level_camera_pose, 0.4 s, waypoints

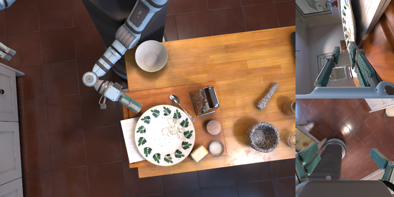R -604 957 328, 0 100 0, -79 0 61, 120. L -52 1057 85, 84 14 -52, -4 98 19, 25. Camera 2083, 0 99 12, 100 0 0
R349739332500600500421500561120 L487764271584514448496598519025

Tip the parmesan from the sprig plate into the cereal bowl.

L491769275588520457488597520025
